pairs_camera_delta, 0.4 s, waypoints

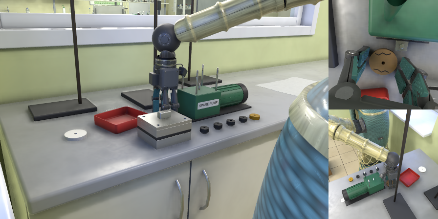R 1 8 905, -3 95 32, 39 31 -87, 67. Camera 320, 2 -95 -32

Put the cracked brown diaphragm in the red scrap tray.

position x=+0 y=-5 z=-2 rotation rx=+0.0 ry=-0.3 rz=+0.0 grip=-14
